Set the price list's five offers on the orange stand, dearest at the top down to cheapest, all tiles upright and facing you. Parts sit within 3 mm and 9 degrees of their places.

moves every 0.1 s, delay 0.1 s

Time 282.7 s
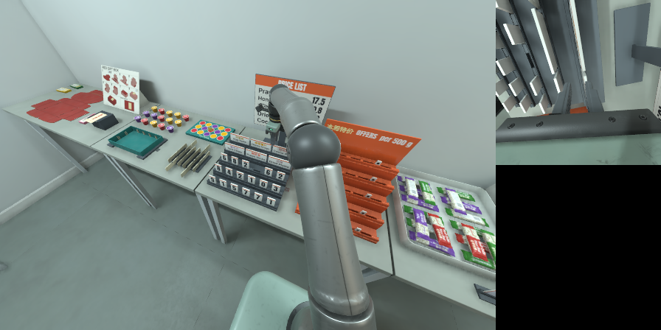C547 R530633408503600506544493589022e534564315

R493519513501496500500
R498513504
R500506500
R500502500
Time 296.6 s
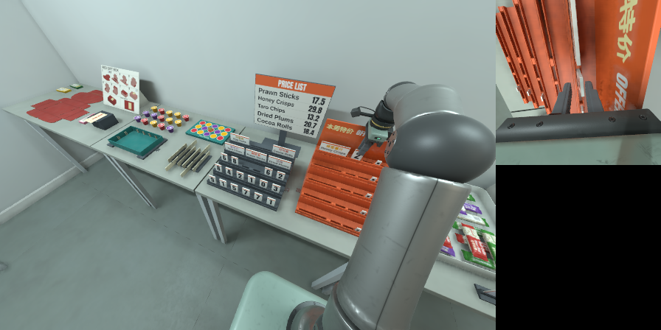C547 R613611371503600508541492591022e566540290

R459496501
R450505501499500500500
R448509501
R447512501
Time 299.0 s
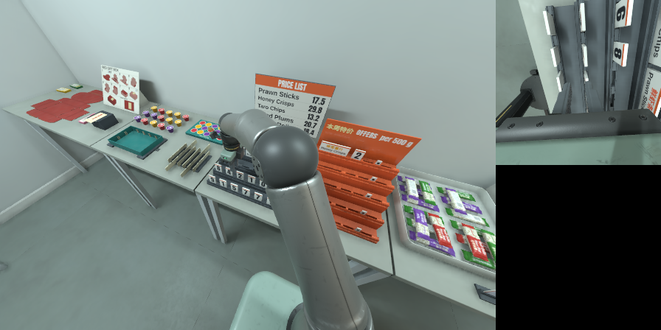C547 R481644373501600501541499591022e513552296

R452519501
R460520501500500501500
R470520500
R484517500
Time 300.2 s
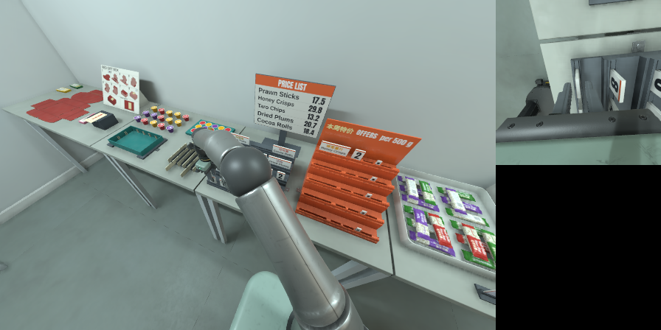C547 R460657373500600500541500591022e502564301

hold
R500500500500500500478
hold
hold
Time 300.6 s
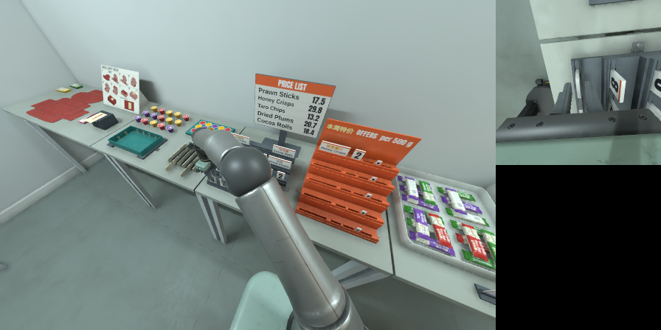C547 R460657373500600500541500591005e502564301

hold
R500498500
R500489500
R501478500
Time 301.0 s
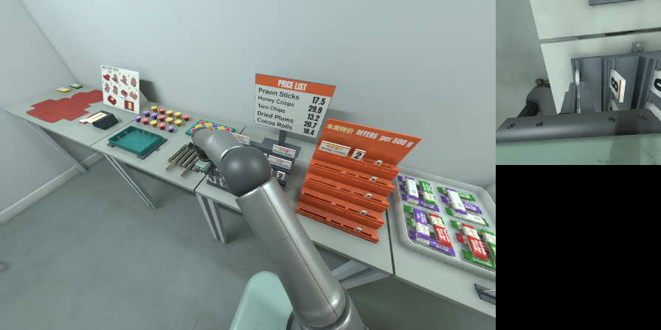C547 R460655373500600500541500591005e502563300

R505466500
R512460500
R525462499
R537469498
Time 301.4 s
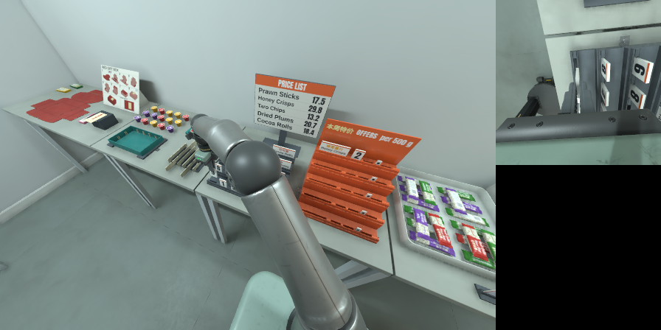C547 R465640373500600501541499591005e508555297

R546477498
R549482498
R551485498501500499500e522479487
R551485497e521480486
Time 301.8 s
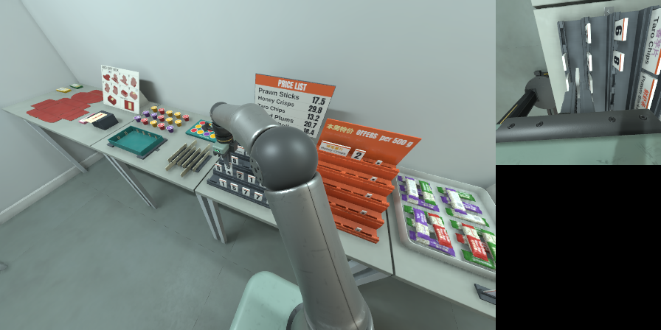C547 R487631372500600501541499591005e519545291

R551485497e522483487
R551485498
R550485498500500499500
R550485498501500499500
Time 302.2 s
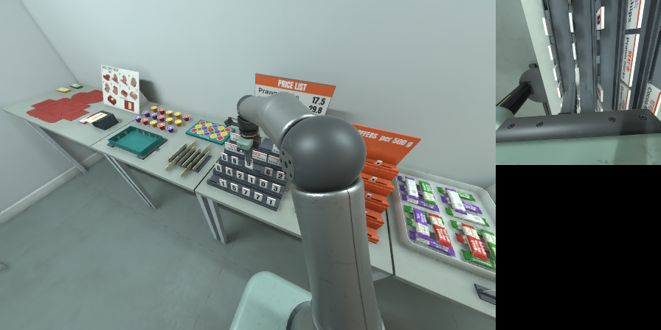C547 R509624371501600502541498591005e529538286

R551485498
R551485498
R551485498501500499500
R551485498
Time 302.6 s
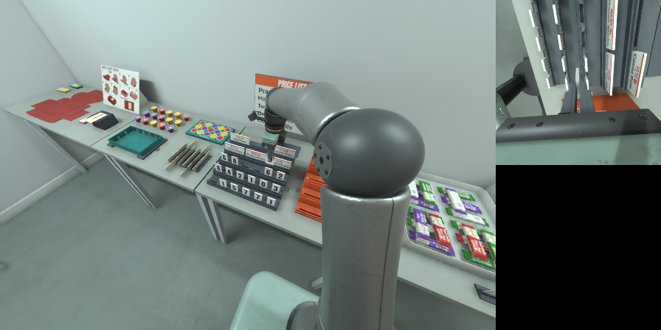C547 R532618370501600503541496591005e537534281

R550485497
R550485498
R550485498501500500500
R551485498
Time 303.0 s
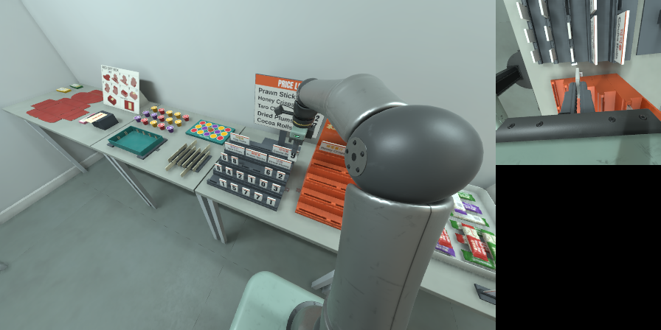C547 R557610369501600504541495591005e545532279

R551485498501500499500e511499499
R551485498e510500501
R550485498
R551486498
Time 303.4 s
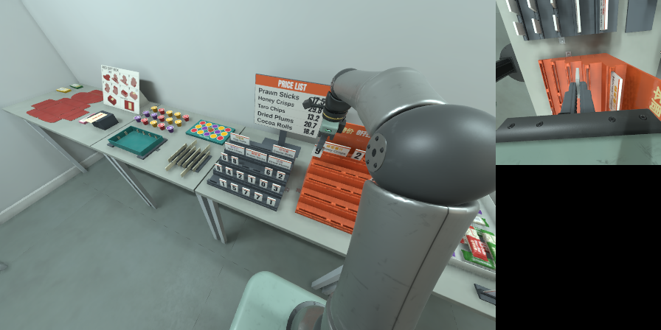C547 R579604368502600505541495591005e550532279

R551486498501500499500
R550485497
R550485497
R551486498
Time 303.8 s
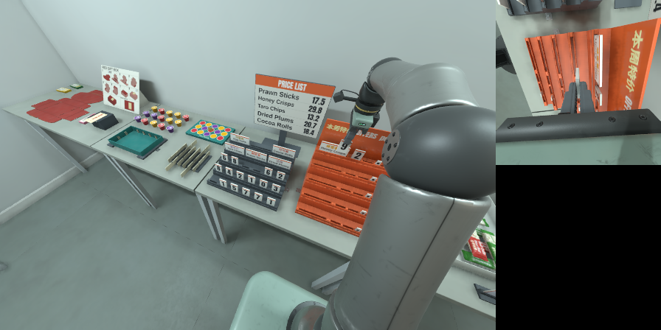C547 R599598367503600506541493591005e558534282

R551486498501500500500
R549490498
R544507498
R537524499501500499500
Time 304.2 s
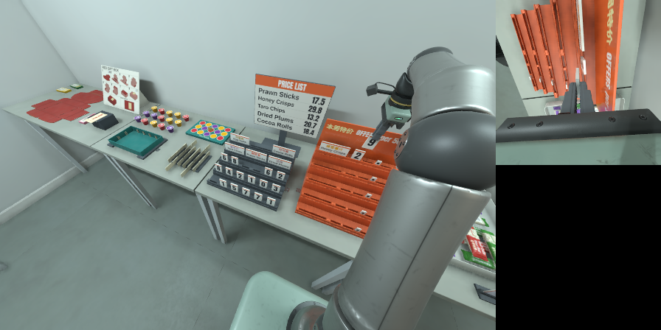C547 R620595367502600507541493591005e568539288

R523532499
R509531499
R502523500e498503505
R500515500
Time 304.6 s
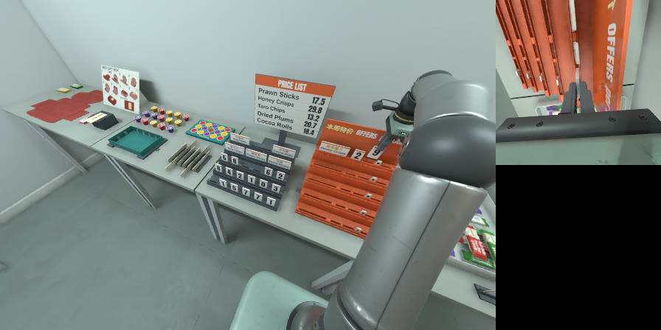C547 R627608366503600507541492591005e570541290

R499507500
R500502500
hold
hold
R500504500
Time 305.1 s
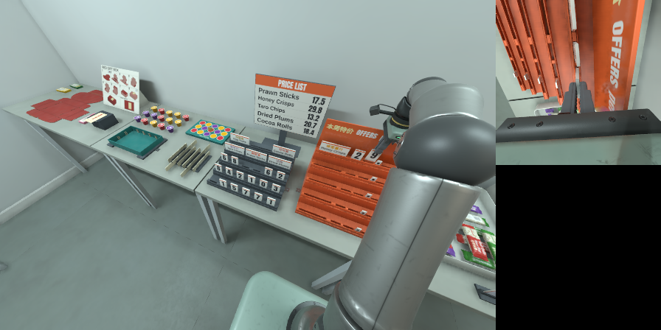C547 R626610366503600508541492591005e570542290

R501509501
R501513501
R500512500
R500507500
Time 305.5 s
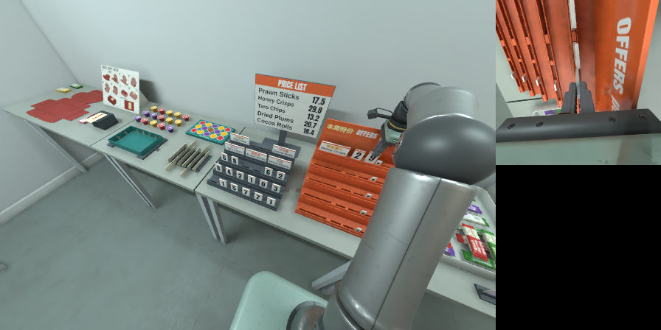C547 R627615366503600507541492591005e570542291

R500502500
hold
hold
R500500500500500500517
hold
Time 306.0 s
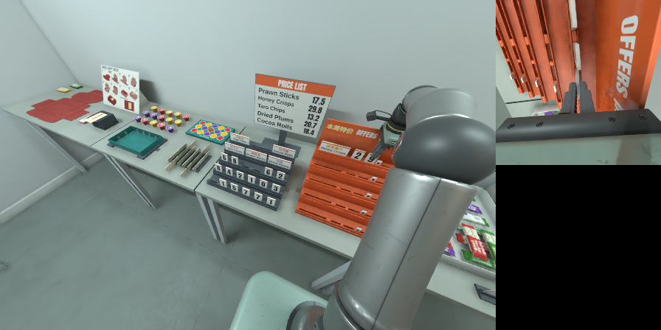C547 R627615366503600508541492591007e570542291

hold
hold
R498494500
R496484501
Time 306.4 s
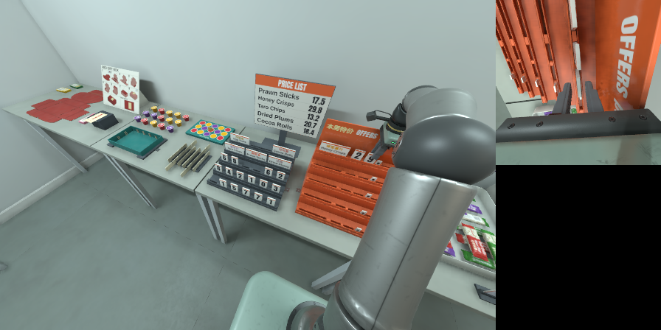C547 R627615366503600507541492591022e570542291

R485481503
R468487507
R454494510499500500500
R449500511
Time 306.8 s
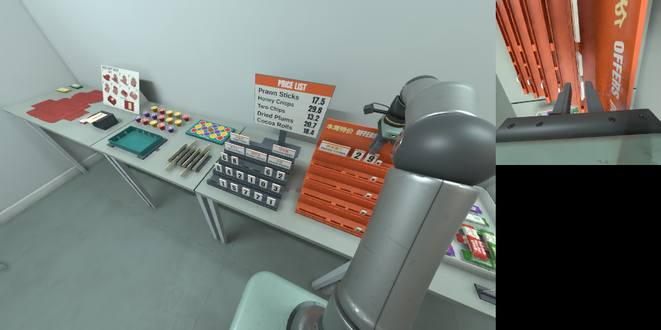C547 R614608369503600507541492591022e565539289

R449505511499500501500
R448508511
R448510510
R448510510499500500500e479499503
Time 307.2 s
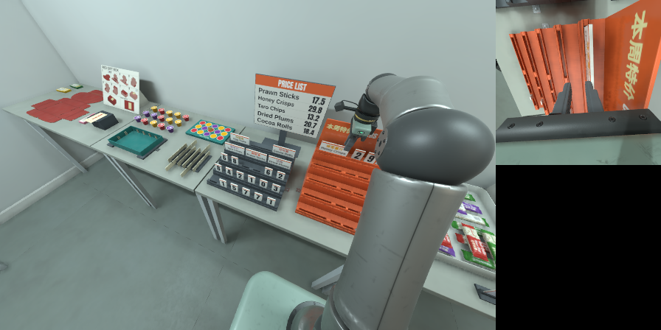C547 R594611373503600506541493591022e556537287

R449510511e479501505
R449512511499500501500e482503506
R450513510499500501500
R450513511
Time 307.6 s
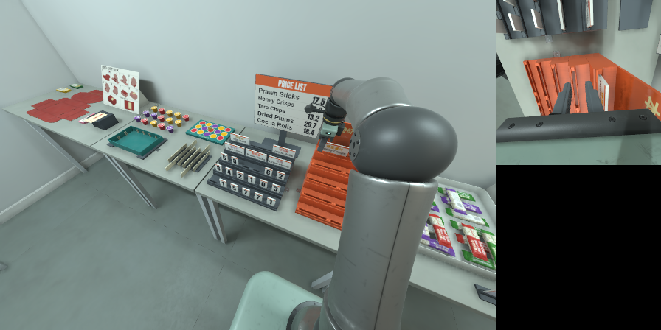C547 R571616378502600505541495591022e548538290

R449513511499500501500
R450512510
R450513510499500500500
R449514511499500500500
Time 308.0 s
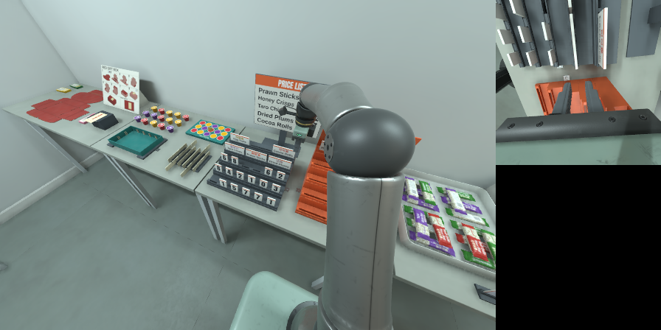C547 R549621382502600503541496591022e540541293

R450514511499500501500
R451514510e478513512
R450514510
R449515511499500501500
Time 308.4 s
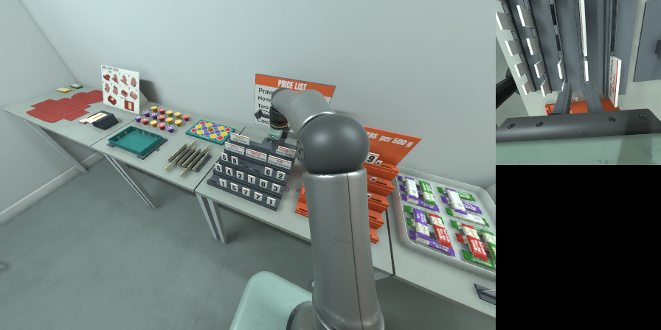C547 R526628387501600502541498591022e530547299

R451516511
R451517511
R450517510
R451519510
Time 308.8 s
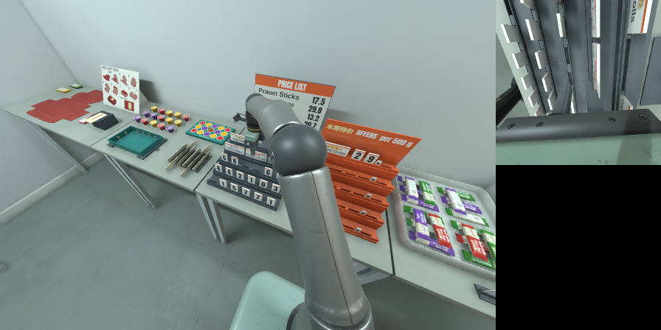C547 R504635391501600501541499591022e521557306

R457521509499500500500
R467521507
R479519505
R490515501
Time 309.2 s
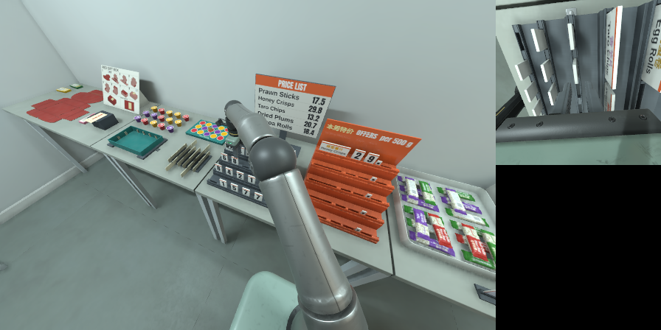C547 R487644395501600500542500591022e514568311

R498510500
hold
hold
R500500500
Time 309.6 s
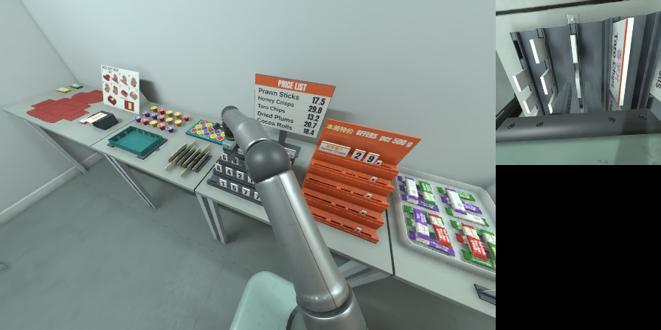C547 R486647395501600500541500591022e514569311

hold
R500500500500500501478
hold
hold
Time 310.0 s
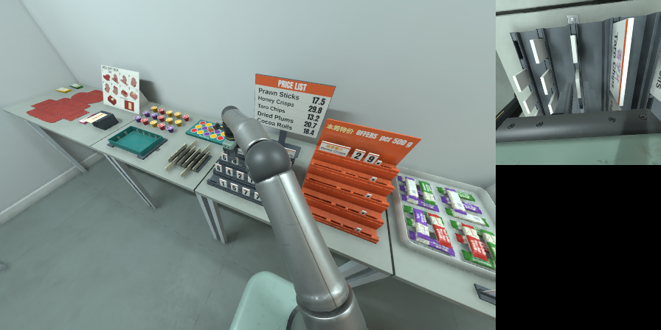C547 R486647395500600500541500591005e514569311

hold
hold
R500494500
R500483500
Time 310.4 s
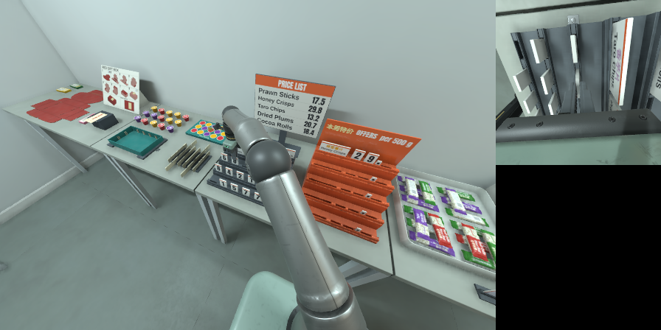C547 R486647395500600500541500591005e514568311

R507473499
R517467496e506482490
R530467493
R541472490500500499500
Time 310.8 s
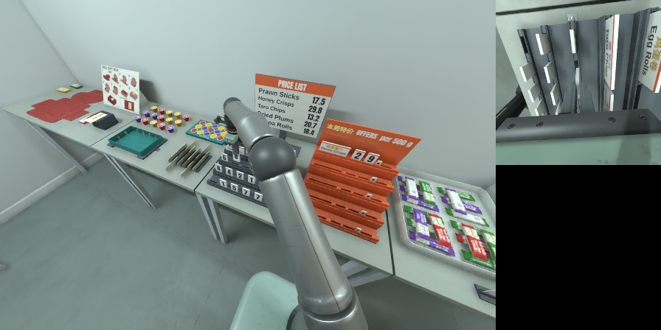C547 R491635394499600500541500591005e517561307

R549478489
R551482488501500499500
R551484488
R552485488
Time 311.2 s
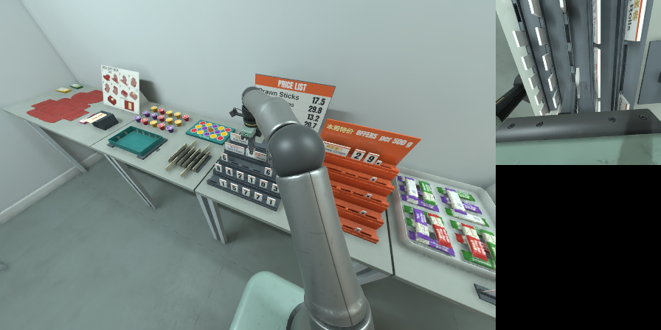C547 R512626389501600501541499591005e528549300

R552486489
R552486488
R551485488501500499500
R551485488
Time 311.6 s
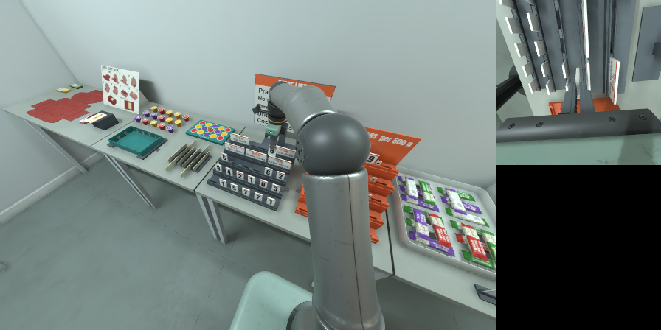C547 R538619383501600502541498591005e538541293

R551485488e516490487
R552486488501500500500e515492489
R552486488
R552485488501500499500
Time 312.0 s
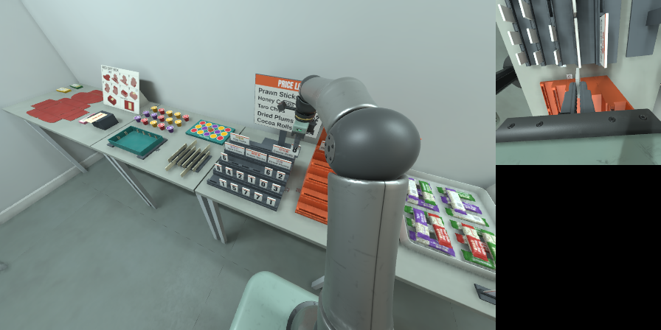C547 R558613379501600503541496591005e545537288

R551485489
R551486488
R552486488
R552486488501500499500
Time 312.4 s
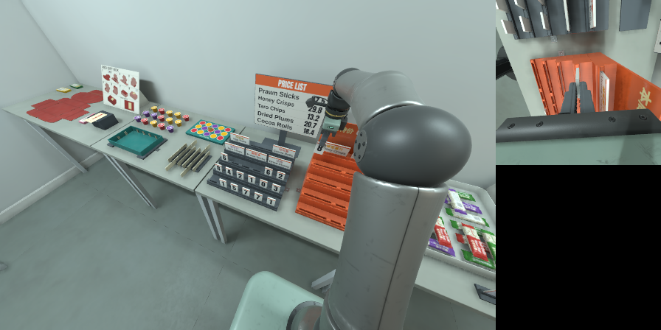C547 R581606373502600504541496591005e553536286

R551485488
R551485488
R552486488
R552486488501500499500
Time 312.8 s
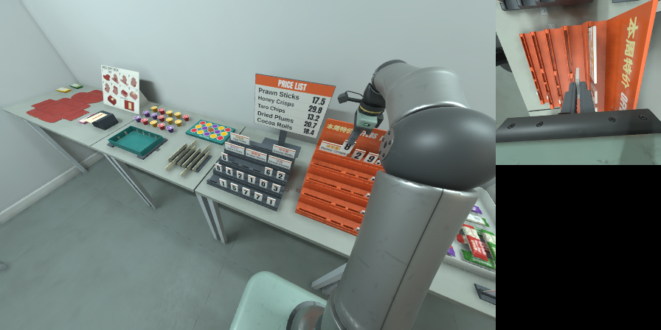C547 R607599367503600505541494591005e562537285

R552488488e518506505
R552490488
R551500489
R549512489501500499500
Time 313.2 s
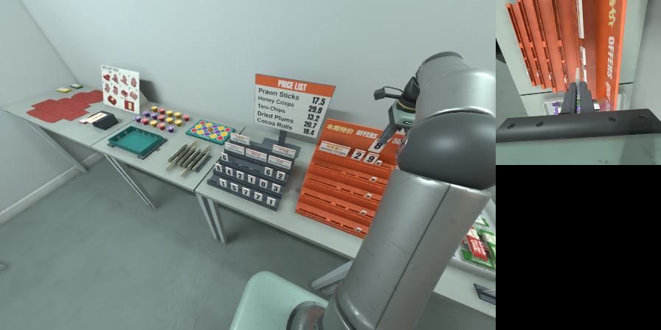C547 R627595363503600506541493591005e572541288

R537523491
R521530495
R509527498
R503520500
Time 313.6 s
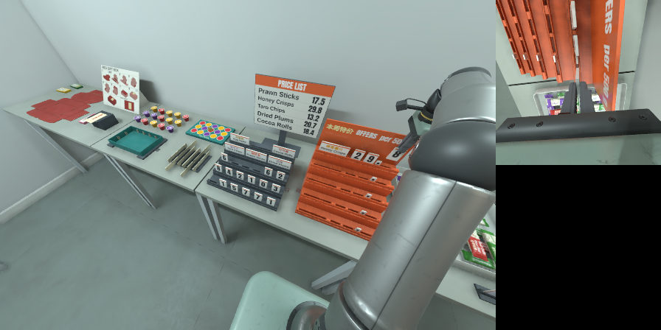C547 R641606360504600507541492591005e577544290

R500511500
hold
hold
R500500500
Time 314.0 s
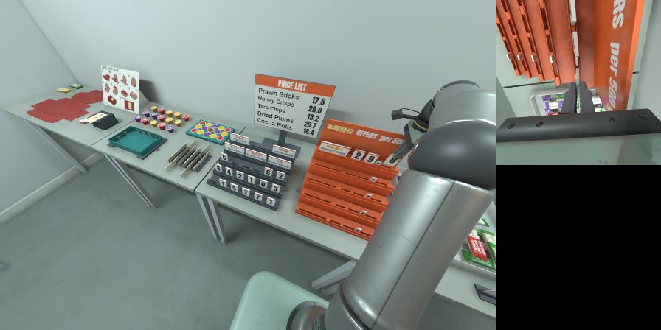C547 R641610360504600507541492591005e577544290

hold
R500503500
R500507500
R500511500
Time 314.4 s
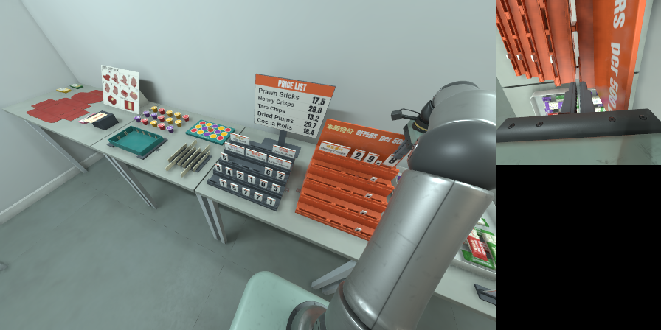C547 R641612360504600507541492591005e577544290

R500513500
R500510500
hold
hold
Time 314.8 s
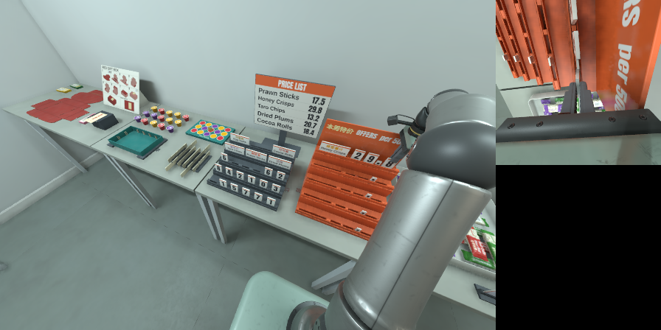C547 R641615360504600507541492591005e577544291

hold
R500500500
R500500500500501500517
hold
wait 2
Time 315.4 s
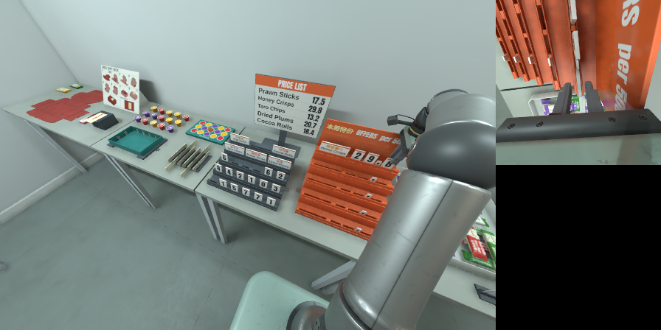C547 R641615360504600507541492591022e577544291

R499497500
R498487500
R493478502
R479476506
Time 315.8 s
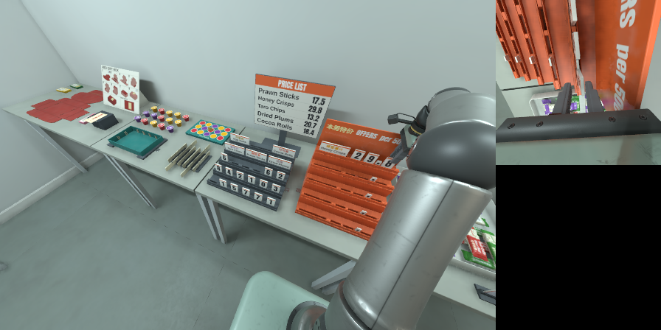C547 R641611360504600507542492591022e576543290

R463481511499499501500e480492498
R452490513e475492499
R449500515499500501500
R448506514
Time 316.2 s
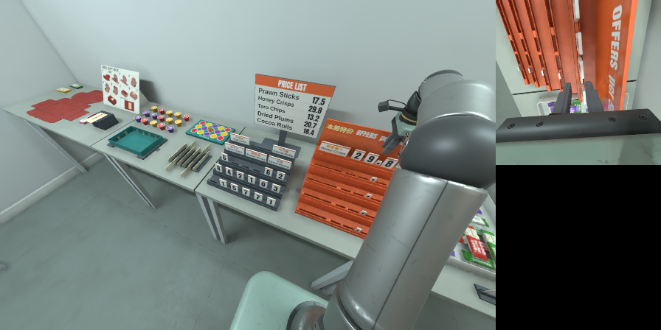C547 R623605365503600506541493591022e567540289

R448510515499500501500
R447512515498500501500
R448513515
R449514514
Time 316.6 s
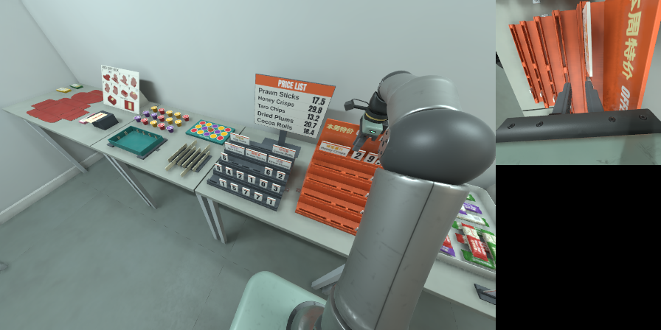C547 R600609371502600504541495591022e558538289

R449515514499500501500
R449516515
R450517514498500501500e480505510
R450518513e480507511
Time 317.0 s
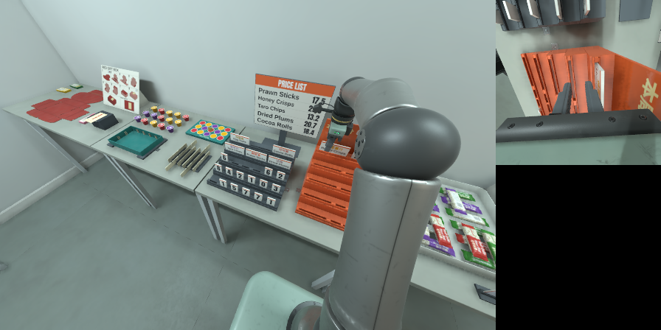C547 R578616377501600503541497591022e550539292

R450521514e482508511
R452523514499500501500e483510512
R453525513e482512514
R457531513
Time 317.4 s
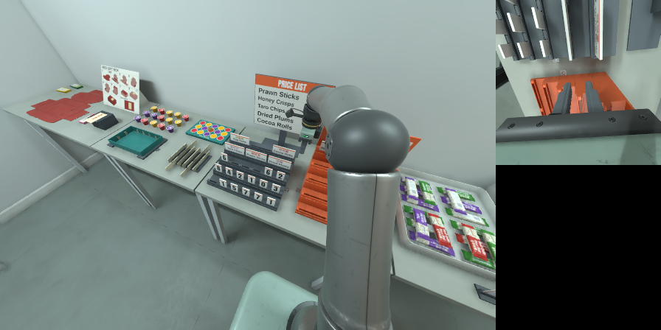C547 R556626383501600501541499591022e542544297

R462534510
R474534507500500501500
R485531504
R494524502
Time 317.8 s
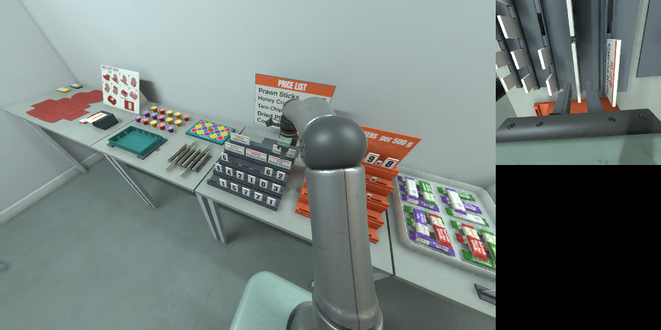C547 R542640387500600500541500591022e537550303

R498516501
R500507500500500500500
hold
hold
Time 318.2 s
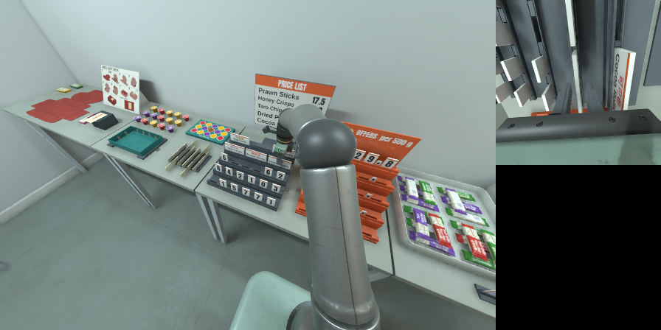C547 R541646387500600500541500591022e537551304

hold
hold
R500499500500500500478
hold
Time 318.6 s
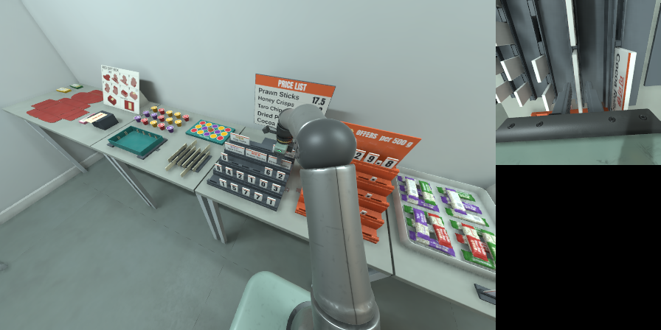C547 R541646387500600500541500591005e537551304

hold
hold
hold
R500493500
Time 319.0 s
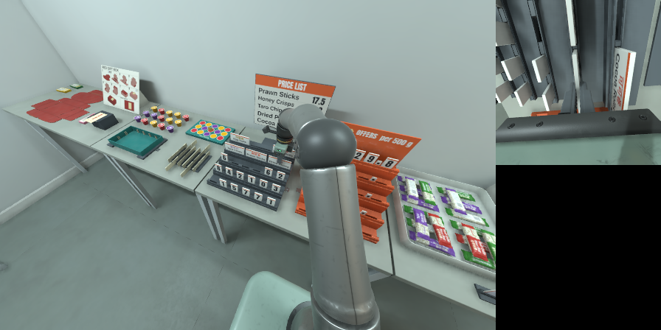C547 R541646387500600500541500591005e537551304

R501483500
R504471499
R508463497
R518462493
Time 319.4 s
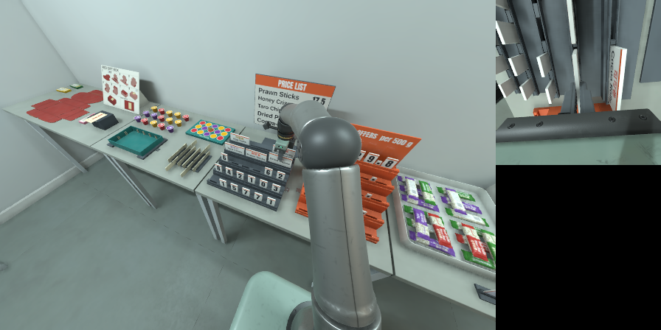C547 R542637387500600500541500591005e538547301

R529466489
R538475486e512487486
R542483483
R545490482
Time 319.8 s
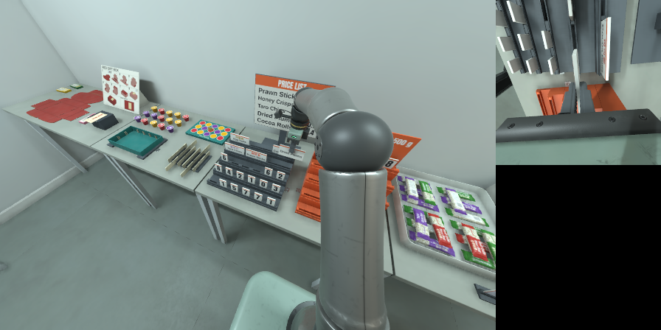C547 R555624382500600500541500591005e544542294

R547494482
R546497482
R546499482
R541501484
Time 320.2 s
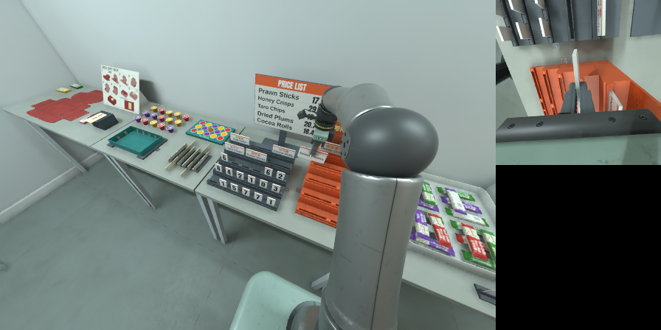C547 R576621374500600500541500591005e552538290

R533502488
R521505492
R511508496
R504506498
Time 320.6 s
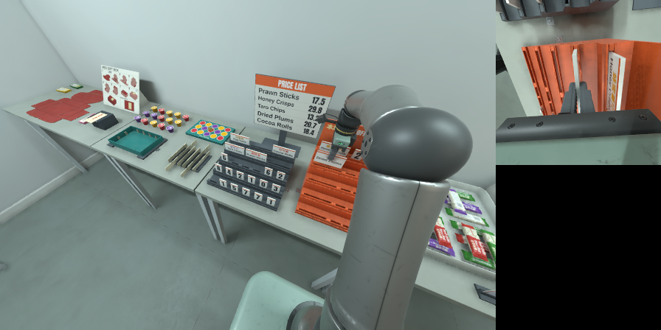C547 R588623369500600500541500591005e556538289

hold
R500500500
hold
hold
R499503500
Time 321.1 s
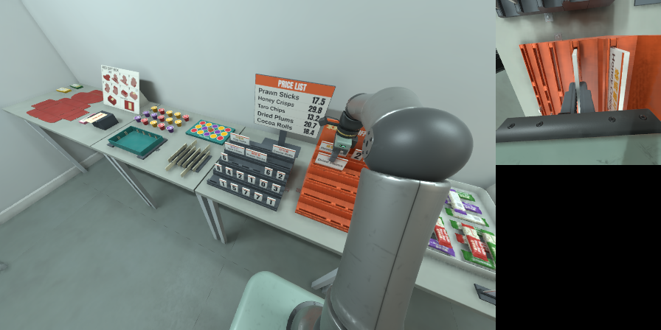C547 R589624369500600500541500591005e556538289

R499508501
R499512501
R500514500
R500509500e497502504
